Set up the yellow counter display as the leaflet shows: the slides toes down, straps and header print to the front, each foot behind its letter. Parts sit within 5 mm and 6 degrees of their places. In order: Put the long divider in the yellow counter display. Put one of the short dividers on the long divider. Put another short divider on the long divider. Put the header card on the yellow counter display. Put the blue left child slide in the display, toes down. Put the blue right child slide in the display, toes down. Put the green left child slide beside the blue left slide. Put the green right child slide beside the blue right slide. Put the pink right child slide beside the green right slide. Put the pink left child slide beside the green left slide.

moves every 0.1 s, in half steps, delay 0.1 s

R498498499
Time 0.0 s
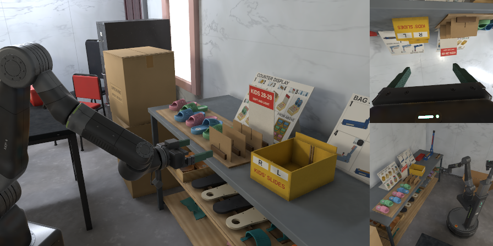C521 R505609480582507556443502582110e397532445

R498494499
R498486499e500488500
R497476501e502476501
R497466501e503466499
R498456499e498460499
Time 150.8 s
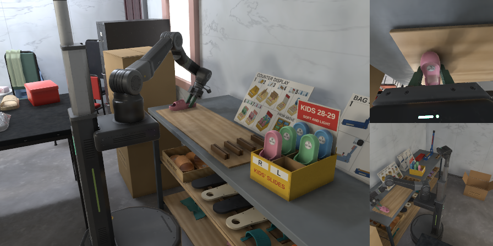C521 R499654734450583474545500411041e479546696

hold
R499498497500500500495
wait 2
R499474497
R501448496
R509436484504502499500
R519440468508502503500
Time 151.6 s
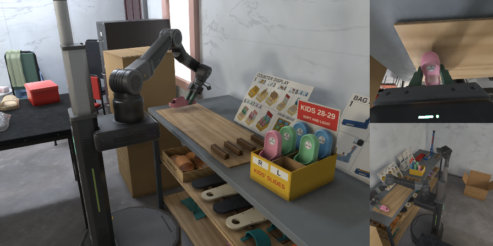C521 R500647734450583475545500411041e479542695

R535448444511502504500
R547458423516504503500
R549466411520504504500
R546470408518504502500
R540474406519504500500
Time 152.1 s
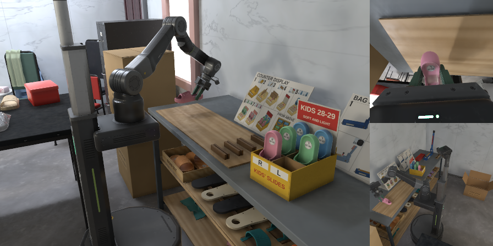C521 R511635715447584489542515410041e485525681

R535474402519504500500
R530476398518506497500
R525478399518506496500
R521480399518504496500
R518480396517504493500
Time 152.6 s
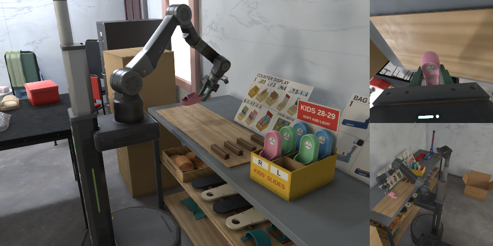C521 R520629685449586509538532413041e492509656

R512480394516504491500
R508480395516506491500
R505480396516506489500
R505480396517504487500
R505480396515506486500
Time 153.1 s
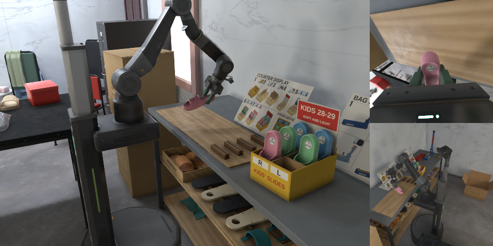C521 R523623656459588526537542417041e490498634

R505480396514506484500
R510478396515506482500
R515478398513506481500
R525478399511506480500
R531478401509506478500
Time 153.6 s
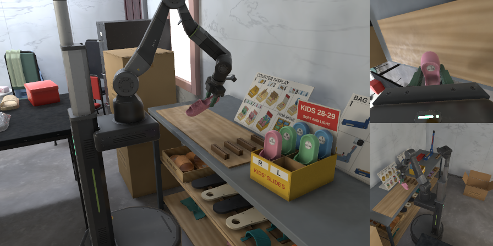C521 R526618630475588539540547421041e486491617

R537478401508506477500
R543478403505506478500
R547478404503506478500
R547478404503504480500
R547480404500504481500
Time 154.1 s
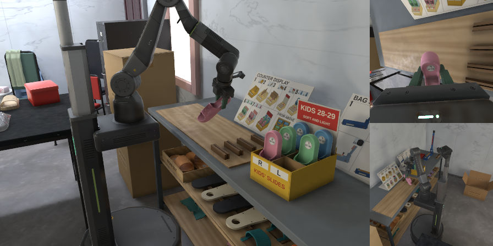C521 R538613603496589546545543422041e484490601

R547480404500506481500
R545478403500506481500
R541478402497504482500
R538480399495504484500
R534480398497504484500
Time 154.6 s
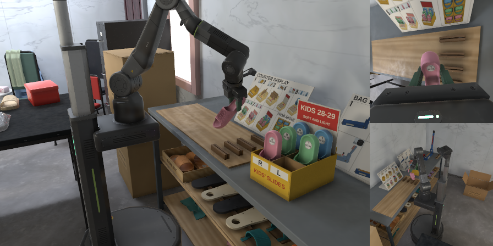C521 R551607575513588545548534419041e484492588

R530478398497504484500
R526480397495504484500
R520480395492504485500
R516480394492504485500
R513478392492504485500
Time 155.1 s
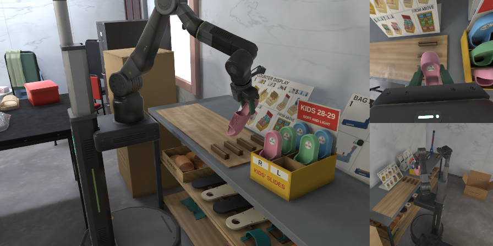C521 R559602546528587541550523417041e485497575

R506480392492504487500
R503480391492504487500
R498480392491504489500
R492480392491504489500
R489482393491504489500
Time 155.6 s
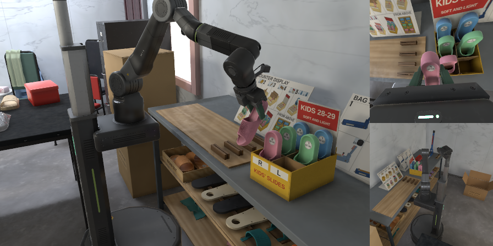C521 R560596512540585533549510413041e483504559

R484484396491504489500
R482486403491504491500
R484490421490502492500
R489496446494502494500
R494498473497502497500
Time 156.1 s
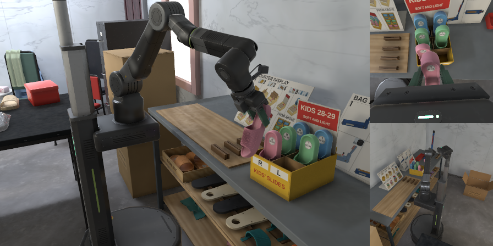C521 R556594488548584525547499412041e481510548

R498498493
hold
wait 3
R499498504
R498498506
R498498506
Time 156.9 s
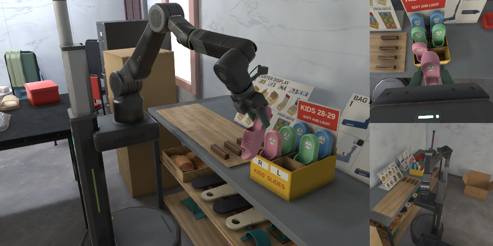C521 R556594487548584525547499412041e481510547

hold
hold
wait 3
R517498499504500493500
R537496496509500484500
R551496492512500477500
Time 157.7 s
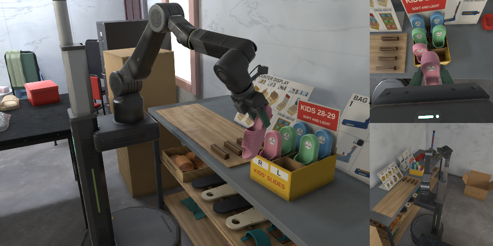C521 R559593487551582527547499412041e482513545

R562494491516500472500
R571492496516500472500
R573496501515500473500
R570508513511500480500
R559522520506502487500
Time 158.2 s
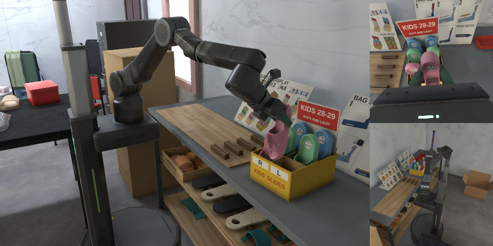C521 R576593486567565536547500412041e486524539

R539536517
R514548509
R501554503
R499554502
R501556504
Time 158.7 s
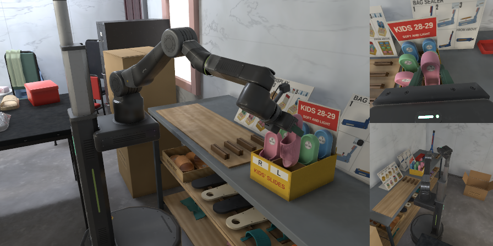C521 R585605488571560537546500411041e492534537

R501554504499500497500
R501552504
R499548504498500499500
R500542506496500499500
R500536506496500499500
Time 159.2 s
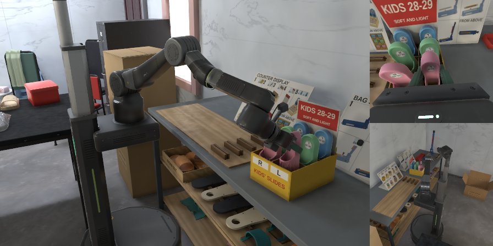C521 R585620489572559537547499411041e495540535

R498526506
R498518506498500499500
R499508504
hold
hold
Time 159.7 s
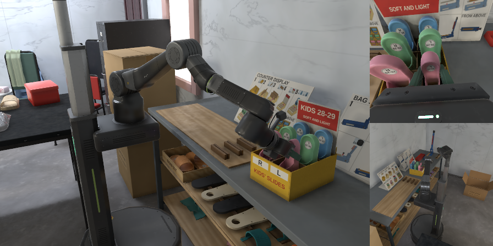C521 R586625490572559536546497412041e495542535

R499506502500500500535
hold
hold
hold
hold
hold
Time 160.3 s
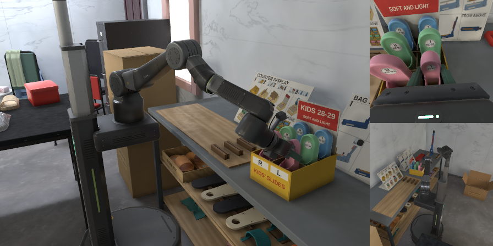C521 R586626490572559536546497411069e495543534

hold
hold
hold
hold
hold
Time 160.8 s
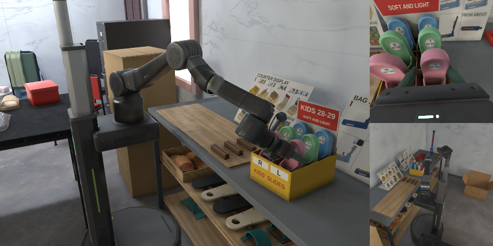C521 R586626490572559536546497412076e495542535

hold
R491480495
R482460490
R475444487
R472440489499500502500
